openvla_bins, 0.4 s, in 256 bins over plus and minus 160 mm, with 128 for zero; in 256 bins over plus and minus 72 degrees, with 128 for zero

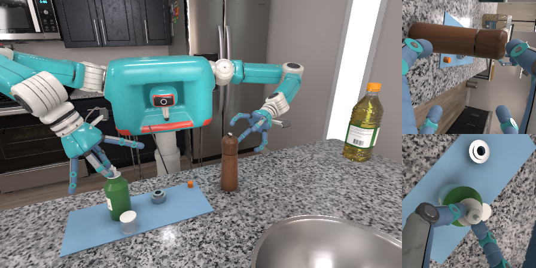R -220 87 534, 43 77 47, 37 32 -87, 13, tips 0 -13 123, 93 0 111, 0 13 123, -92 0 112. L 140 7 715, -66 55 -51, 33 -39 -86, 97, tips 0 56 123, 55 0 123, 0 -55 123, -55 0 123. Base. Camera 410, -3 -93 -37

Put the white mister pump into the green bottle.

128 128 128 128 128 128 227 128 85 130 112 128 137 128 172 130 146 128 139 128 128 128 128 128 128 197 128 128 128 128 128 128 128 128 128 128 128 128 128 128 128
